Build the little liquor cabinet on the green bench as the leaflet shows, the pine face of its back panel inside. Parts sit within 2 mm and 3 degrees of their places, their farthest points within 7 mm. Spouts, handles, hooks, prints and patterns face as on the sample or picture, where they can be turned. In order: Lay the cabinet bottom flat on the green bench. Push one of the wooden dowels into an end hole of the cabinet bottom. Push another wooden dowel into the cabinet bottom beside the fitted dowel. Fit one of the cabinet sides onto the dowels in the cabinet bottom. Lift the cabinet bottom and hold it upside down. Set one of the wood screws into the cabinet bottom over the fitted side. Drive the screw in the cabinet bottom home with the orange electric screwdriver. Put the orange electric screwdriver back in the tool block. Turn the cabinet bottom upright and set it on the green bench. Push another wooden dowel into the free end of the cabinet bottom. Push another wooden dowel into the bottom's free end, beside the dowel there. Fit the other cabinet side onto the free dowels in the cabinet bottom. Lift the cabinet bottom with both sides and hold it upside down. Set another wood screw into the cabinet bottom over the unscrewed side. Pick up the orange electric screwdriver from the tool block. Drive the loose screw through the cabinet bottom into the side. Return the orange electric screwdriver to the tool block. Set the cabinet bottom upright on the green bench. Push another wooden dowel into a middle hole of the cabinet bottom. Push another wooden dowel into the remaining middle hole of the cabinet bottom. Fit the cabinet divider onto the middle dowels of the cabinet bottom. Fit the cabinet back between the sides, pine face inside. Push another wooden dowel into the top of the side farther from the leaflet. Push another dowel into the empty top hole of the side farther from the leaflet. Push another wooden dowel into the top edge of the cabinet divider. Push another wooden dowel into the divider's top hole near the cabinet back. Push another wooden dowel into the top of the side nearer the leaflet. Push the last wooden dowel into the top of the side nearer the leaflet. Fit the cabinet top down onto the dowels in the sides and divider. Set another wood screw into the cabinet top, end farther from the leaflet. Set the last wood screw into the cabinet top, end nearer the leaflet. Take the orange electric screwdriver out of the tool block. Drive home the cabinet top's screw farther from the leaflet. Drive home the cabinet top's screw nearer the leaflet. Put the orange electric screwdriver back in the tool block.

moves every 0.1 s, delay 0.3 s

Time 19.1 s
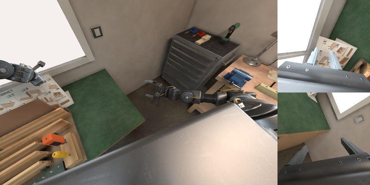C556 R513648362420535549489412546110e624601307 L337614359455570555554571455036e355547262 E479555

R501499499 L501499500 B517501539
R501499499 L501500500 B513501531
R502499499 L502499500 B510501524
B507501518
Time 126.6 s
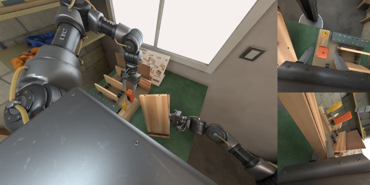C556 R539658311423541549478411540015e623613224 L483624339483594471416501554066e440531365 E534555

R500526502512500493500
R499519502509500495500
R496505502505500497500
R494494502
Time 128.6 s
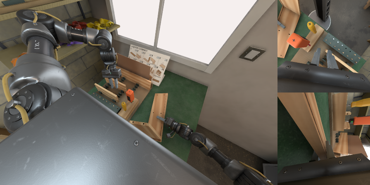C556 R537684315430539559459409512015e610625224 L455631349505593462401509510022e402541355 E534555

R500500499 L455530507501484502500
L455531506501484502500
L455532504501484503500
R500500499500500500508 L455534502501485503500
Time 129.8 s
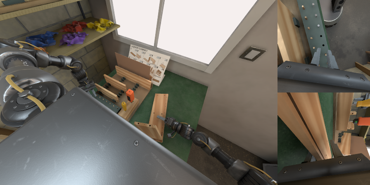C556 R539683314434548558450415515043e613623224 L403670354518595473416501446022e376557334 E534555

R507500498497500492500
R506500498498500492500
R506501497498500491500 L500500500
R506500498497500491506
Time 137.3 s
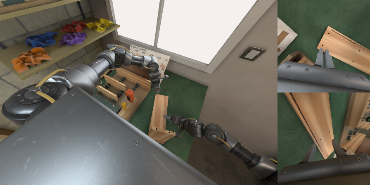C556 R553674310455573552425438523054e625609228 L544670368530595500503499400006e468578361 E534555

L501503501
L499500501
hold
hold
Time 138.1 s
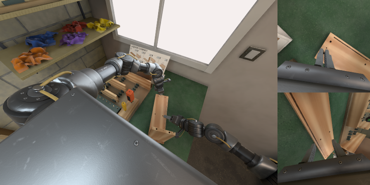C556 R553674310455573552425438523054e626609228 L551680369531595502509499400006e476585356 E534555

L494506500
L497506500
L500506499
L500506499
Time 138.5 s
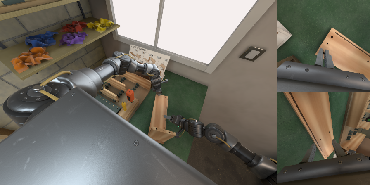C556 R553674310455573552425438523054e626609228 L547682369531595502509500400006e473585357 E534555

L499505500
hold
hold
hold
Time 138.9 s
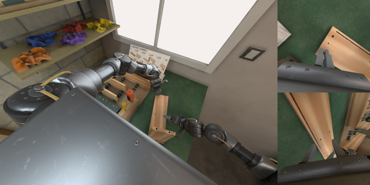C556 R553674310455573552425438522054e626609228 L547683369531595503509500400006e473586357 E534555

L499502500
L499501500500500500510
L499501500500500500507
hold
hold
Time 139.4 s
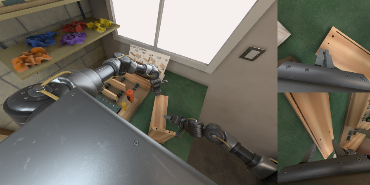C556 R553674310455573552425438522054e626609228 L547684369531595503509500400006e473586357 E534555

L501499500
L501496500
L501492500
L500491500
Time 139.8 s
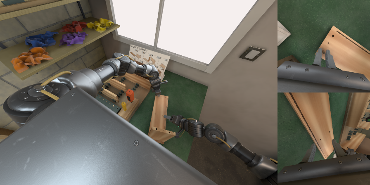C556 R553674310455573552425438523054e626609228 L546684368531595503509500400013e472587357 E534555

L499493500
L499496500
hold
hold
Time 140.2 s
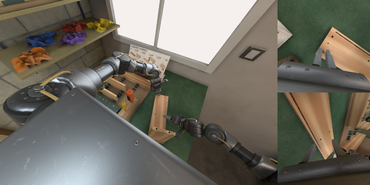C556 R553674310455573552425438522054e626609228 L547681369531595503509500400013e472585358 E534555

L501500499500500500487
hold
hold
hold
L499501500
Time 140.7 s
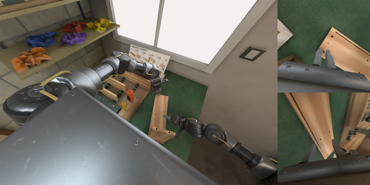C556 R553674310455573552425438523054e626609228 L546681369531595503509500400013e471585358 E534555

L499504500
L499507500
L500510500
L500514501
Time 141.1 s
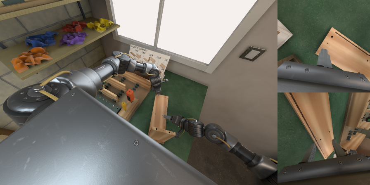C556 R553674310455573552425438523054e626609228 L547681368531595503509500400000e472585358 E534555

L501516501
L501515501
L500506501
L499493500500500501522
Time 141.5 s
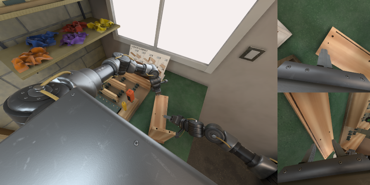C556 R553674310455573552425438522054e626609229 L547683369531595503509500400000e472586358 E534555

L498473500e492480510
L497452499500501500500
L489443497500502500500
L483444497500502500500
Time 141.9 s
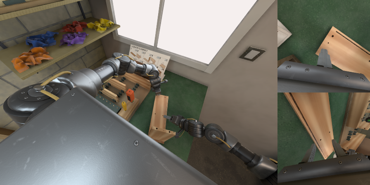C556 R553674310455573552425438523054e626609228 L546682369531595503509500400000e471586358 E534555

L472453499500502501500
L461461499499503501500
L452471498499503500500e451479507
L446478497499503500500e445483503
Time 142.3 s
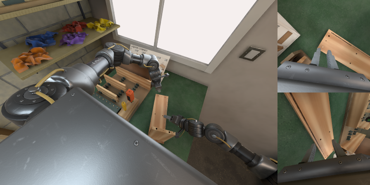C556 R553673310455573552425438522054e626609229 L543661368531595503508500400022e464573364 E534555

L443485496e445487499
L442488497500502501500e443490495
L442492497500503501500e443492491
L443494497e443493487
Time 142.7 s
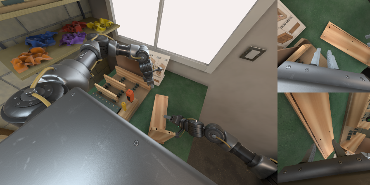C556 R553674310455573552425438523054e625609228 L525649367531595501504500400022e445565366 E534555

L443496497499502500500e445492484
L443497496500503500500
L443497496500503500500
L443498497500502500500
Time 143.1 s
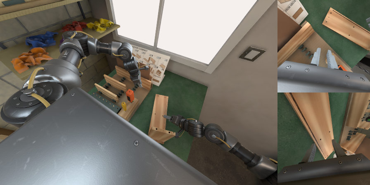C556 R553674310455573552425438522054e625610228 L501645366531595501501500400022e421561363 E534555

L442499497500502500500
L443500497500502500500
L442500497500502501500
L443501497500503501500
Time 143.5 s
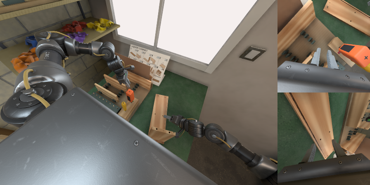C556 R553674310455573552425438522054e626609228 L477643365531595500498500400022e399558353 E534555

L443502497
L442503497499502500500
L443504497500502500500
L442505497500502500500
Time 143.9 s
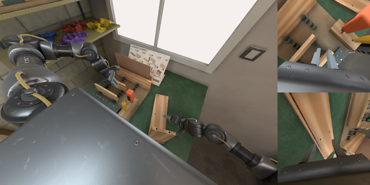C556 R553674310455573552425438522054e626609228 L454643363531595499494501400022e381556339 E534555

L443507497500502500500
L443509497500503500500e484496474
L444513497e487497478
L447518497500502501500e492498486
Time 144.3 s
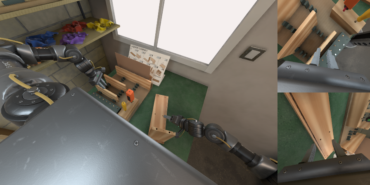C556 R553674310455573552425438522054e626609228 L430645362531595498491500400022e369552325 E534555

L451527497500502501500e498500495
L458535498500503500500
L471542499
L482545499500502501500
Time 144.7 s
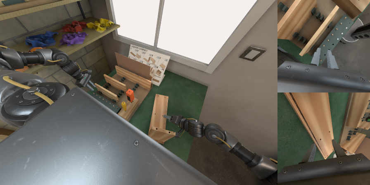C556 R553674310455573552425438522054e626609228 L407650361531595496488500401022e364551316 E534555

L492538499
L497526499501501500500
L500512500
L500504499
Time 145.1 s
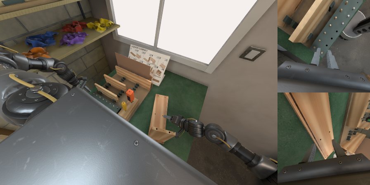C556 R553674310455573552425438523054e626609228 L394666360531595495484500401022e367553321 E534555

hold
hold
hold
L497505502499500501500
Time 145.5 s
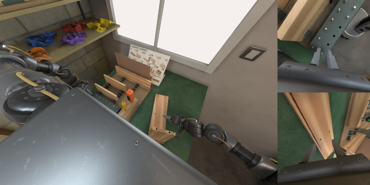C556 R553674310455573552425438523054e626609228 L393673360531595495483501401022e369556325 E534555

L494511503499501501500
L494514503
L497512502
L499507500
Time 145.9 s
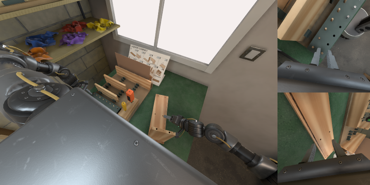C556 R553674310455573552425438522054e626609228 L393674360530595495483500401022e370556326 E534555

hold
hold
L500499500500500500478
hold
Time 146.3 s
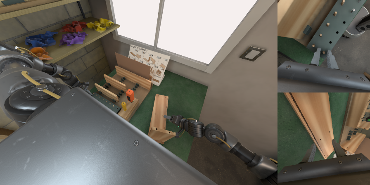C556 R553674310455573552425438523054e626609228 L391679361530595494483499402022e373558329 E534555

hold
hold
L500499500
L501493500
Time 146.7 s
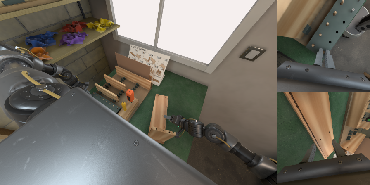C556 R553674310455573552425438522054e626609228 L391679361530595494483499402007e373558329 E534555

L501485500
L501478500
L503474500
L514470500500499500500
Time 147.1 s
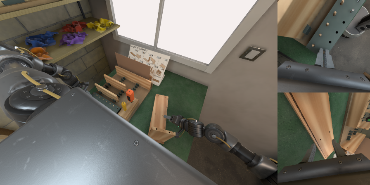C556 R553674310455573552425438523054e626609228 L391678361530595494482499402006e372558329 E534555

L528467501500498500500
L539466501500498500500
L546467501499498500500
L550470501499497500500
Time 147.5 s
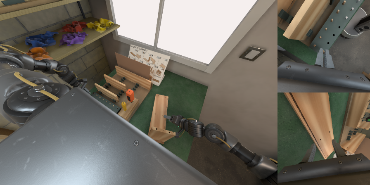C556 R553674310455573552425438522054e626609228 L393668361530595495483500401006e368554323 E534555

L551474502500497500500
L554476502500498500500
L556479501500498499500
L557483501500497499500
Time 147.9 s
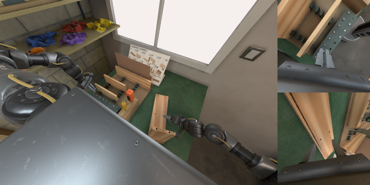C556 R553674310455573552425438522054e626609228 L411654362529595496487499401006e366552320 E534555

L557486501499497500500
L557488501499498500500
L558490502500498500500
L558493502500497500500
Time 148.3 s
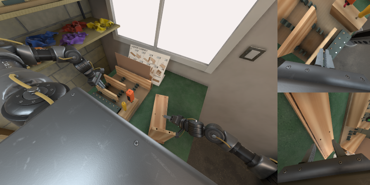C556 R553674310455573552425438523054e626609228 L433646362530595497491500400006e371553327 E534555

L558495501500497500500e539503536
L559497501500497499500
L560499501
L559502500500497500500
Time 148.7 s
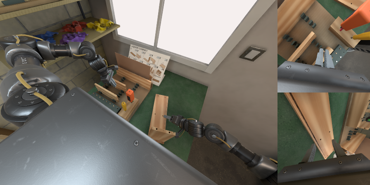C556 R553674310455573552425438523054e626609228 L457641363529596498494499400006e383556341 E534555

L559504501500497500500
L558506502500497500500
L558508501500498500500
L558510501501497500500
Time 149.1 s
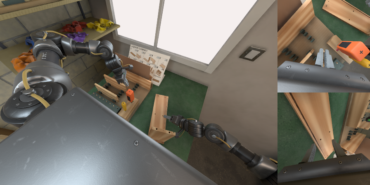C556 R553674310455573552425438523054e626609228 L481641363530595499498499400006e402558355 E534555

L557513501e556510512
L556515501501497499500e556510508
L555518501500497499500e556512504
L554520501500497500500
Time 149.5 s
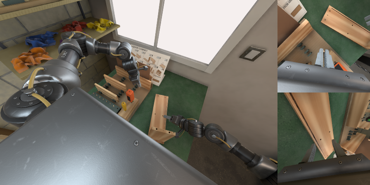C556 R553674310455573552425438523054e626609228 L505644364529596500502499400006e426563364 E534555

L553523501500497500500
L552526501
L550529501501497499500
L548532501501497499500
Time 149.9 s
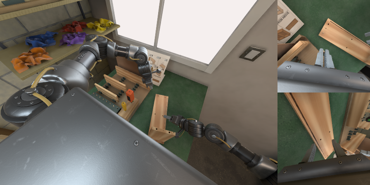C556 R553674310455573552425438523054e626609228 L528652364530596501506499400006e449567366 E534555

L545535501501497500500
L540537501501498500500
L535537501501498499500
L525530501501498499500
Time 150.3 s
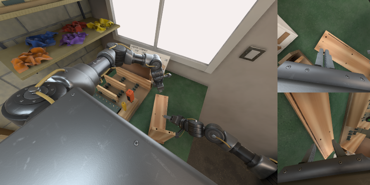C556 R553674310455573552425438523054e625609228 L549664365530595502510499400006e470576361 E534555

L516520501
L507510502500499500500
hold
hold
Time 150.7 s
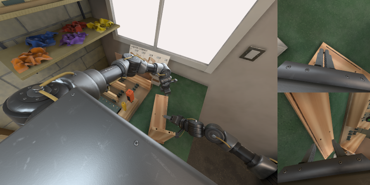C556 R553674310455573552425438523054e625609228 L563678365530595503513499401006e488585351 E534555

hold
hold
L494502498e494498504
L489504497
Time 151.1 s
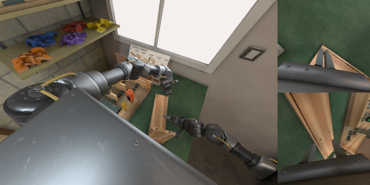C556 R553674310455573552425438522054e626609228 L566681365530595504513500401006e491587349 E534555

L490505498
L495506500
L499507500
L500507499
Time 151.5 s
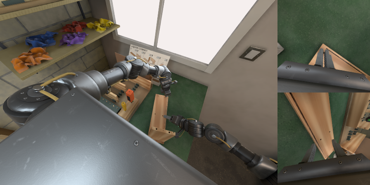C556 R553674310455573552425438523054e625609228 L563681365530595504513500401006e489586350 E534555

L500505500
hold
hold
L500502500
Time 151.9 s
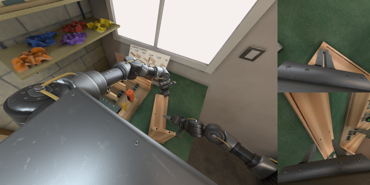C556 R553674310455573552425438522054e626609228 L562683365530595504513500401006e488588350 E534555

L500501500500500500510
L501501500500500500507
hold
hold
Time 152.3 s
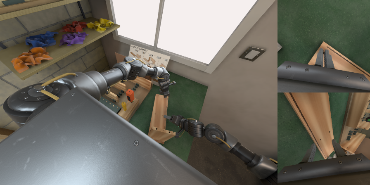C556 R553674310455573552425438522054e626609228 L562684365530595504513500401006e488588350 E534555

L500499500
L500496500
L499492501
L499491500
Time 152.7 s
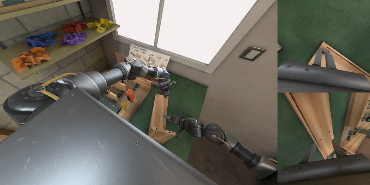C556 R553674310455573552425438523054e626609228 L562684364530595504513500401013e488588350 E534555

L500493500
hold
L500498500
L500499500500500500487
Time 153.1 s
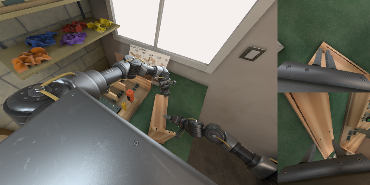C556 R553674310455573552425438522054e626609228 L562681364530595504513500401013e488587351 E534555

hold
hold
hold
L499501499
